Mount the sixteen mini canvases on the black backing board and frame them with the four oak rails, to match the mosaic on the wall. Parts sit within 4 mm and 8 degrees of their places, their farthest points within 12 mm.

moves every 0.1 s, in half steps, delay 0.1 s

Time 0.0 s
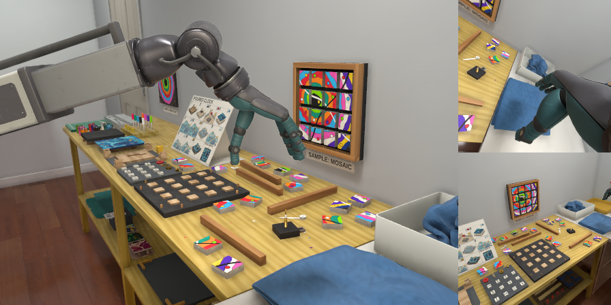C515 R520550423500600500597500524093t515490622i521603619m504605623r487605619l472601598e470507416

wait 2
Ri501500500r500493502l500498501
Ri502500500m501500500r500464501l501481507
Rm502500500r501442485l504457503
Rm502500500r503439464l509439482
Ri501500500r504461461l509451468
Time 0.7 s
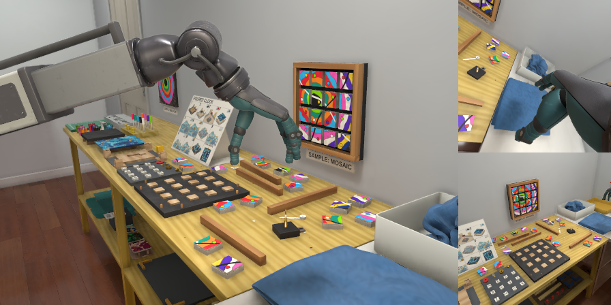C515 R520550423500600500597500524093t515490622i523603619m505605623r487571621l473582605e470507416

Rr503483472
Rl503492484
Rr500499495l502498494
R502502499r500499498
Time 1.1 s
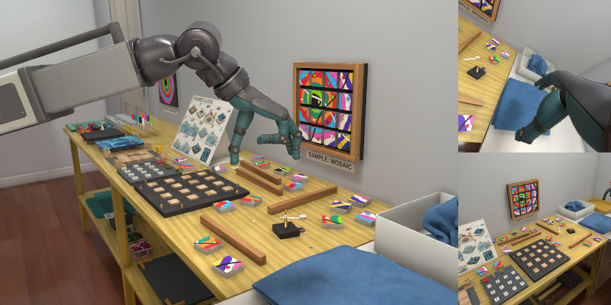C515 R520550423500600500597500524093t515490622i524603619m506605623r491532581l481533574e470507416

Rr500500498e500500500
Rl501500499e500498500
Re498496501
R501502502e497496500
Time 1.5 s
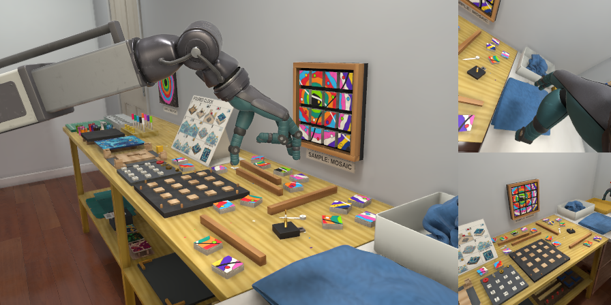C515 R520550423500600500597500524093t515490622i524603619m506605623r491532579l482532571e470507416

Re498496501
Re498494501
Re497494500
R500500500e497494500
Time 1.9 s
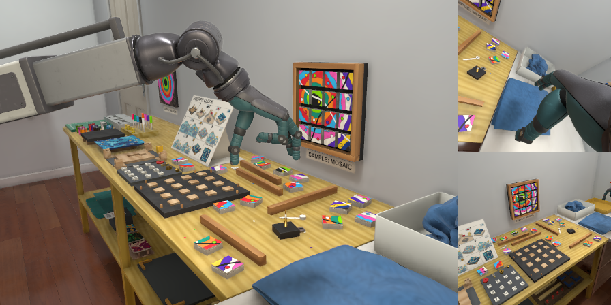C515 R521550423500600500597500524093t515490622i524603619m506605623r491532579l482532571e470505416

Re497494500
hold
Re499498498
hold
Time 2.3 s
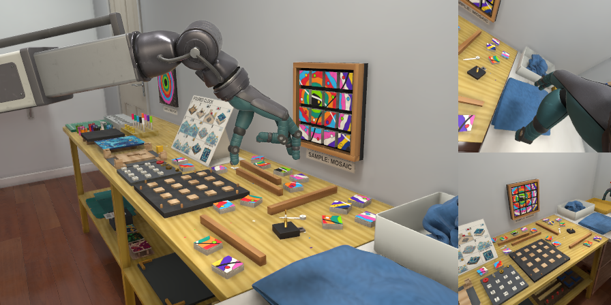C515 R520550423500600500597500524093t515490622i524603619m506605623r491532579l482532571e470505416

hold
hold
R502498499
hold
R502502503t500502500i500499500m500498500
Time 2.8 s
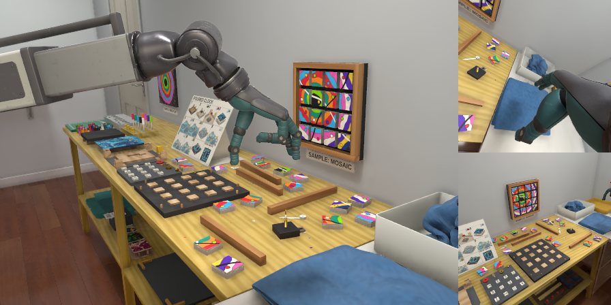C515 R520550423500600500597500524093t515490622i524603619m506605623r491532579l482532571e470505416

R507518524500496500500t500505500i500496501m500495500
R513536547500490500500t500508500i500493502m500492500
R520552567500486500500t500510500i500491503m500490500
R522562580500484500500t500505500i500492502m500495500
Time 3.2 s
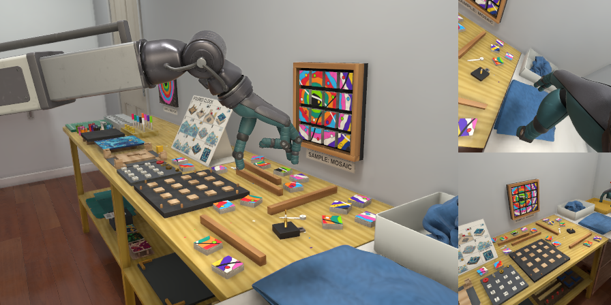C515 R522555430500600500596500529087t515496622i524598621m506599623r491532579l482532571e471508419

R523566584500484500500t500505500m500495500
R524566586500484500500i500496501m500499500
R524566586500484500500t500509500i500495501m500496500r500499497l501500498
R523566584502484499500t500501500i500499500m500498500r500500499l501500500
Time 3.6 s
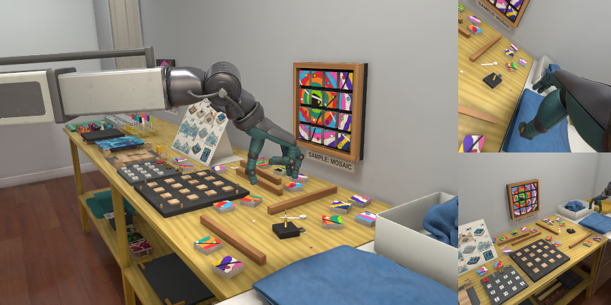C515 R527570448500600499592501540075t515502622i524591622m506594623r491532578l482532571e477519432

R523566584502484499500t500502500i500499500l501500500
R524564583502484499500t500498500i500503500r500500501
R524558583501484502500i500502500
R522548577501484502500
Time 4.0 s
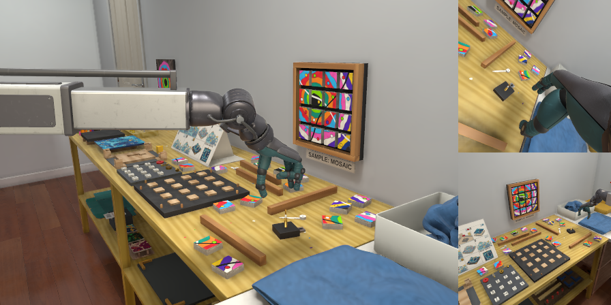C515 R532584467500600499586500551071t515505622i524591623m506592623r491531578l482532570e484532445

R519528565502486499500
R513508550502490499500
R507500527
hold
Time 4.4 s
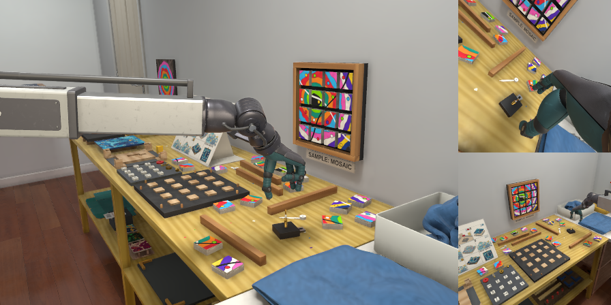C515 R536589480500600500581500559072t515504622i524591622m506592623r492531578l482532571e490537456

R502500499
hold
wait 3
R502498496
hold
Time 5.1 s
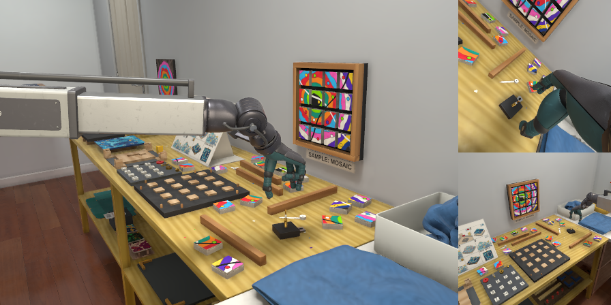C515 R536589480500600500581500559072t515504622i524591622m506592623r492531578l482532571e491538457

R502500499
hold
hold
B503500500
B511501500
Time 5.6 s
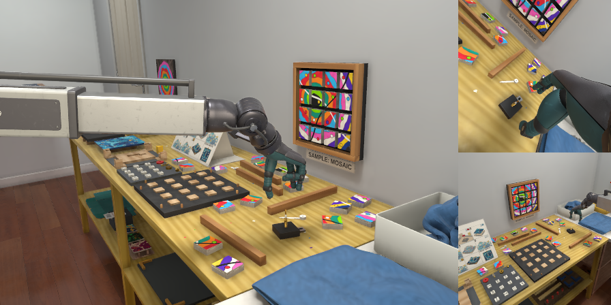C515 R536589480500600500581500559072t515504622i524591622m506592623r492531578l482532571e491537457

B522501500
B533502500
B542502501
B550503501
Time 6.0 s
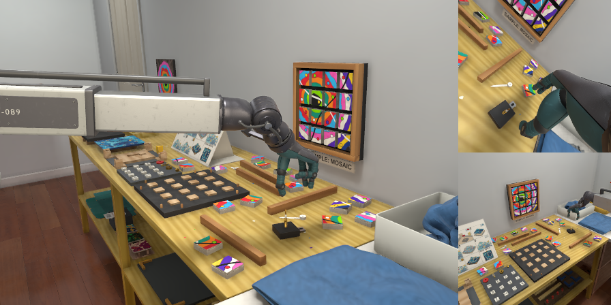C515 R546589483500600500581500559072t515504622i524591622m506592623r492531578l482532571e499538459

B556503501
B559503500
B559503500
B557503501
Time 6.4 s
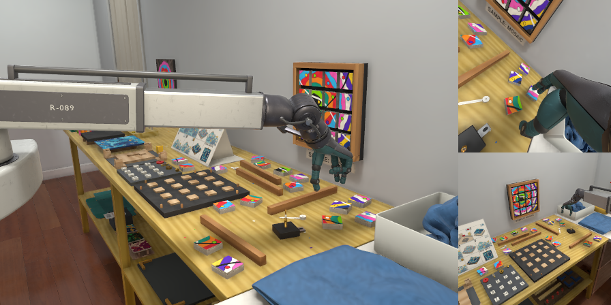C515 R570589490500600500581500559072t515504622i524591622m506592623r492531578l482532571e521538466

B553503501
B548502500
B539502500
B529501501
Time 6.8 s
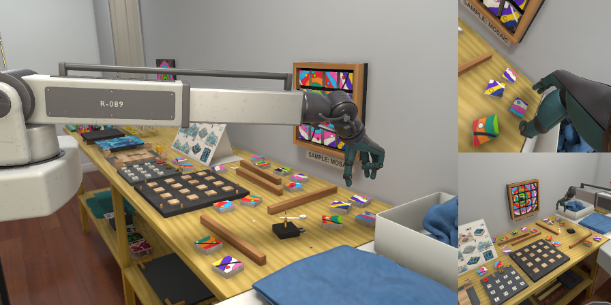C515 R593589498500600500581500559072t515504622i524591622m506592623r492531578l482532571e547537474

B517501501
hold
hold
hold
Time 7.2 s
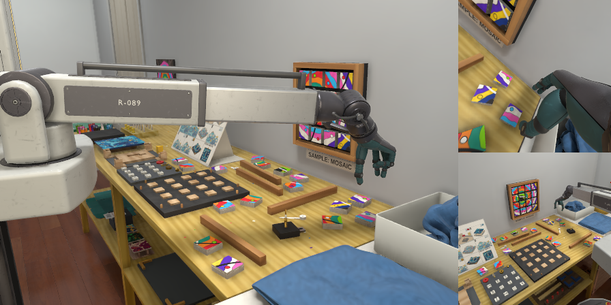C515 R597589499500600500581500559072t515504622i524591622m506592623r492531578l482532571e551537476

hold
hold
hold
hold
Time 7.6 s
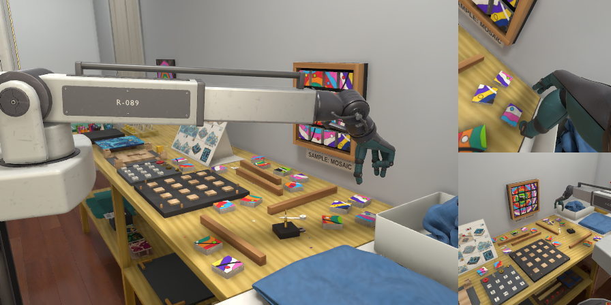C515 R596589499500600500581500559072t515504622i524591622m506592623r492531578l482532571e551537476

R501524494
R501550492
R503570493
R502578496
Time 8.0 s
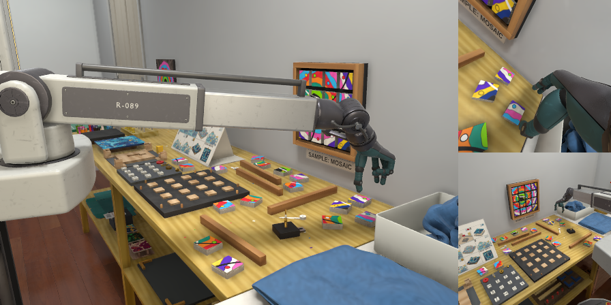C515 R596596498500600500581500559072t515504622i524591622m506592623r492531578l482532571e551542475

R500568497
R500548500
R500526500
hold
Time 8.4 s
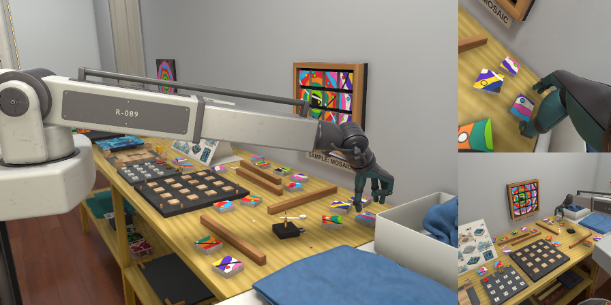C515 R597609498500600500581500559072t515504622i524591622m506592623r492531578l482532571e552554475

hold
hold
hold
R505510497
R508520497
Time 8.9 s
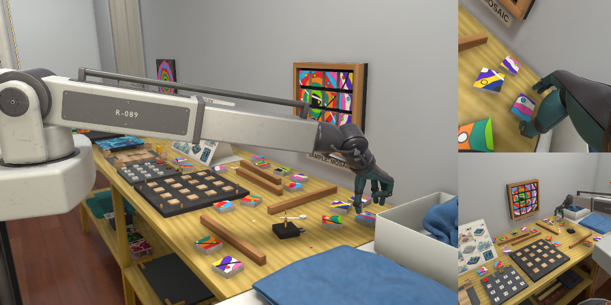C515 R597609498500600500581500559072t515504622i524591622m506592623r492531578l482532571e552555475

R506522498
R502520499
R502512499
R502504499
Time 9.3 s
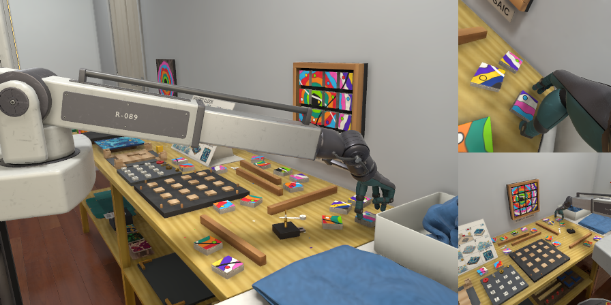C515 R598614498500600500581500559072t515504622i524591622m506592623r492531578l482532571e553559474

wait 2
R500502500
R500506500
R502510499
R502512499
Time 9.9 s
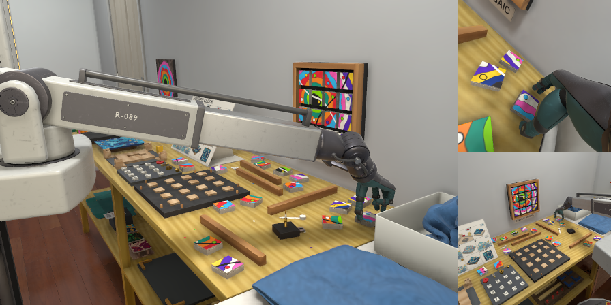C515 R598615498500600500581500559072t515504622i524591622m506592623r492531578l482532571e553560474

R500512500
R500512500
R500512500
R502512499
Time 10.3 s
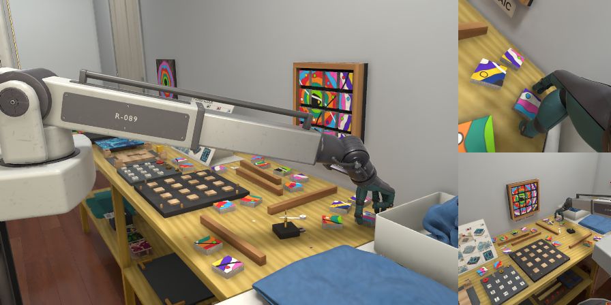C515 R598617498500600500581500559072t515504622i524591622m506592623r492531578l482532571e553562475

R502512499
R499512498
R500500500
hold
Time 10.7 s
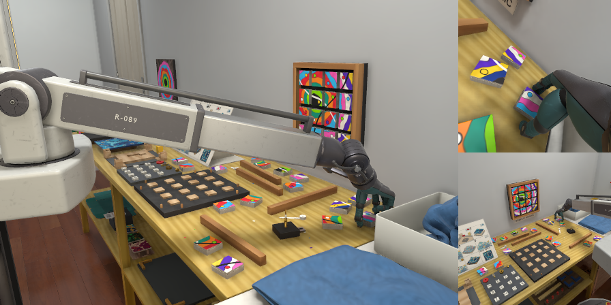C515 R598619498500600500581500559072t515505622i524591622m506592623r492531578l482532571e553564475

R502500499t500499500
hold
hold
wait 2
R500496500t500504500i500496501m500496500
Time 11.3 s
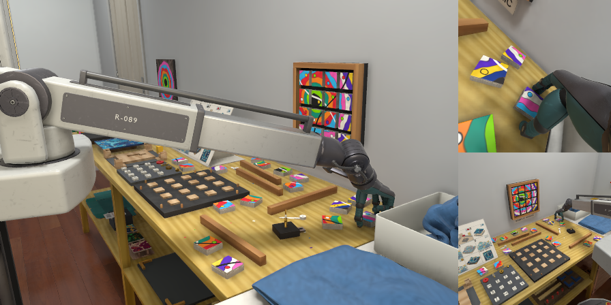C515 R598619498500600500581500559073t515504622i524591622m506592623r492531578l482532571e553564474

R500492500t500505500i500495501m500495500
Rm500495500
Rt500503500m500495500
Rt500502500i500499500m500495500
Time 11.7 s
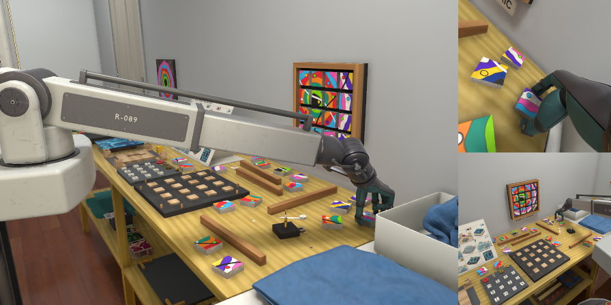C515 R598618498500600500581500559064t515508622i524587623m506587623r492531578l482532571e553563475

Rt500502500m500495500
Rt500502500i500498500m500495500
Rt500503500i500497500m500495500
Rt500503500m500495500
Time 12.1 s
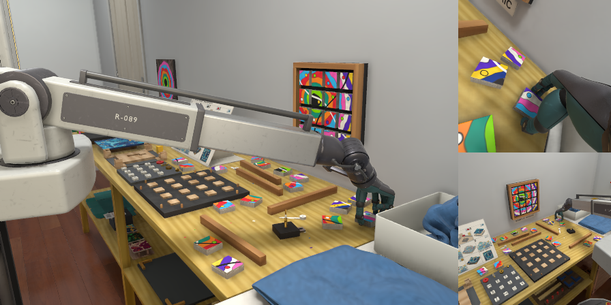C515 R598618498500600500581500559057t515511622i524585623m506581623r492531578l482532571e553563475

Rt500503500i500498500m500495500
Rt500503500i500498500m501495500
Rt500499500m501500500
Ri500498500
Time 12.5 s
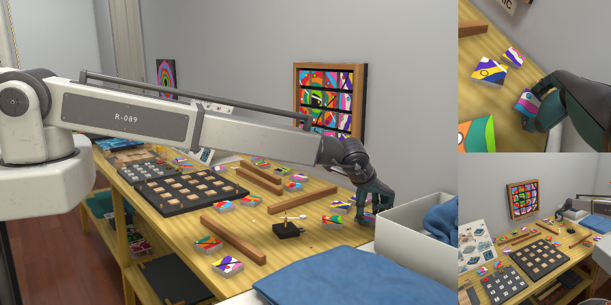C515 R598618498500600500581500559052t515513622i524582623m506577623r492531578l482532571e553563475

hold
Ri500498500
hold
hold
Ri500499500
hold
hold
Ri500498500
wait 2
Ri500497500
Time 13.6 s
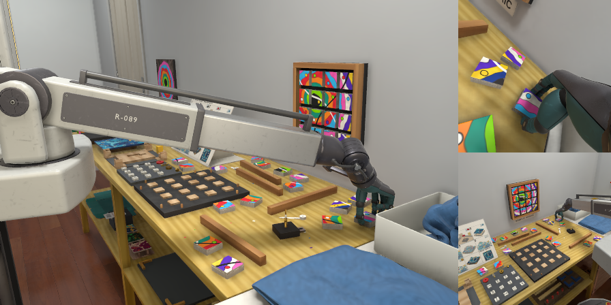C515 R598618498500600500581500559051t515512622i524578623m507578623r492531578l482532571e553563475

Ri500494500
Ri500492500
Rt500508499i500495499m499496499r500500499
Rt501518497i499492499m499491498r500499496l501500497
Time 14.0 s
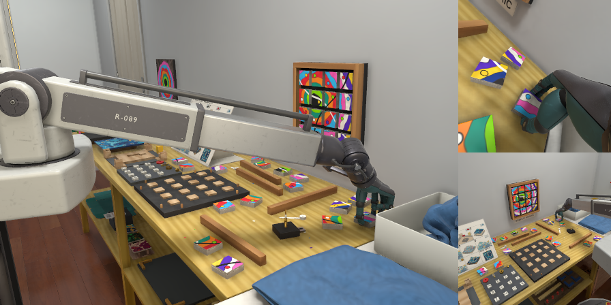C515 R598618498500600500581500559049t515511622i524574623m507577623r492531578l482532571e553563475

Rt502527494i498488498m499488497l502499496
R502498499i498485498m500488497r500499496
R500478500t502526494i498483497m500486496r500499496l502499496
R498448501t502525494r500499496l501499496
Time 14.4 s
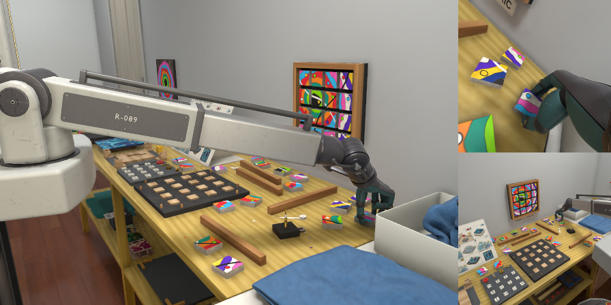C515 R598616498500600500581500559046t515514622i524575623m506576623r492530574l483531566e553561475

R483426507499506498500r500499496l501499496
R461418518499516498500t502526493i499484497r500499496l501499496
R436436528500528500500r500499496l501500497
R422466535501534502500r500499496
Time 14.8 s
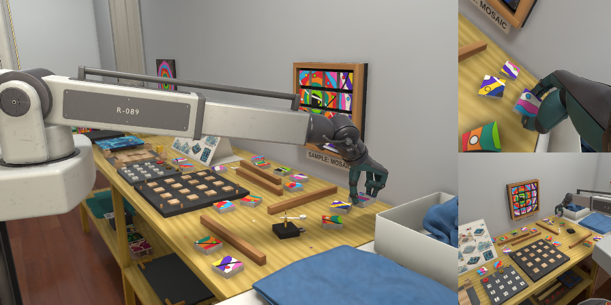C515 R592602501501600500585500552046t515514622i524575623m506575623r492529570l484530561e547551477

R414486538500538500500r500499496l500501498
R411496541500538500500
R411498541501538502500r500500496l500501498
R413500539501538502500
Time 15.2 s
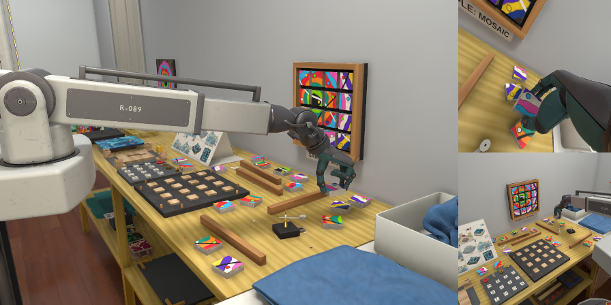C515 R570599510500600500597500523046t515514622i524575623m506575623r492528566l483530558e520546492

R413500539501538502500
R412500542501538502500
R411502541500538503500r500501498
R413502539500538503500
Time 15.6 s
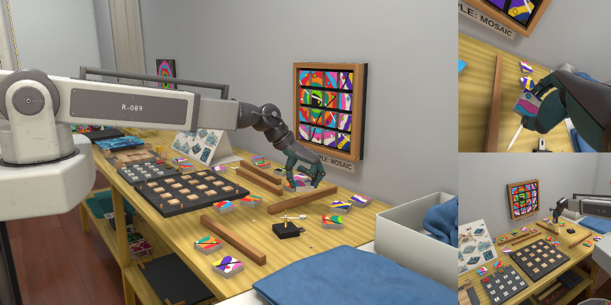C515 R553599518500600500600500498046t515514622i524575623m506575623r492528565l483531557e505545501

R414500538501538502500
R414500541501540502500
R413502539500540503500
R413502539500538503500
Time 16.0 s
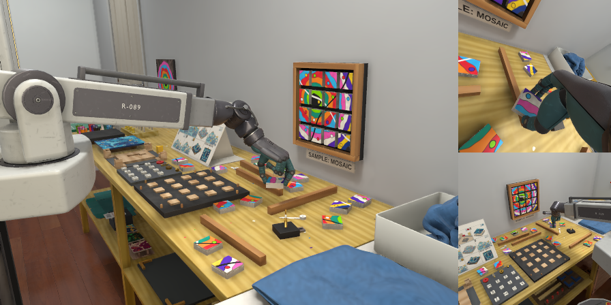C515 R532599527501600500594499466046t515514622i524575623m506575623r492529564l483531557e485545518

R413500539501538502500
R413500539501538502500
R414502541501538504500
R414502541501540504500
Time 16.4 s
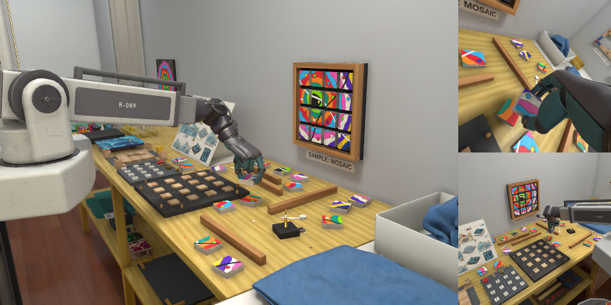C515 R512599536501600501581499441046t515514622i524575623m506575623r492529564l483531557e471545530

R414502541501540504500
R413502539501538504500
R417510539500536503500
R423524537500534503500
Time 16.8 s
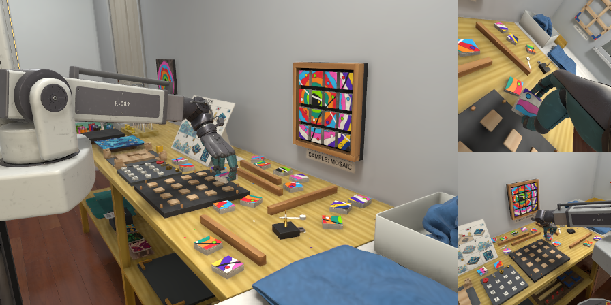C515 R495600544502600501563499423046t515514622i524575623m506575623r492529564l483531557e462545540

R444536528501526504500
R470544514501514504500
R491534504501506504500
hold
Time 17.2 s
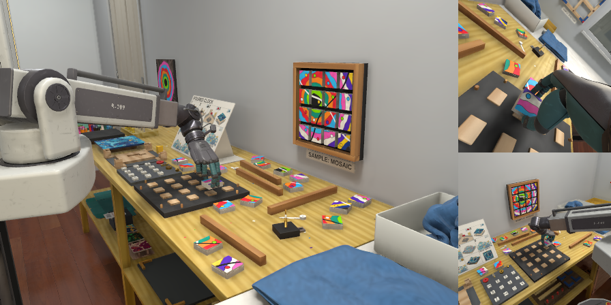C515 R485607548501600500551499414046t515514622i524575623m506575623r492529564l483531557e455551548

hold
hold
Rt503526493r499500498
hold
hold
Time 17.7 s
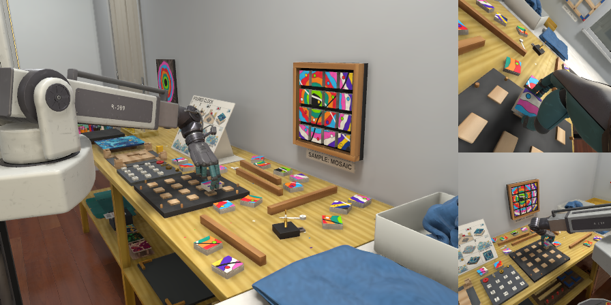C515 R485608549500600500550500413046t515514622i524575623m506575623r492529564l483531557e456552549

R503500500
hold
hold
R498504501501498502500
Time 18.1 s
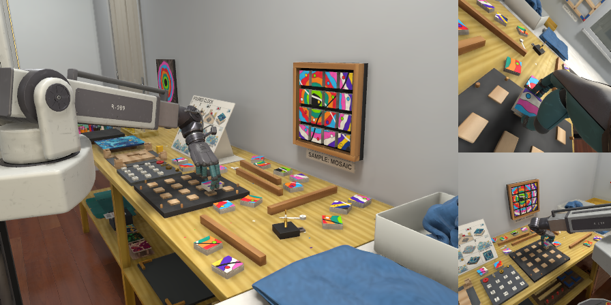C515 R485608549500600500550500413046t516514622i524575623m506575623r492529564l483531557e456552549

R493506505
R495510503500498503500
R500512500
R502512499
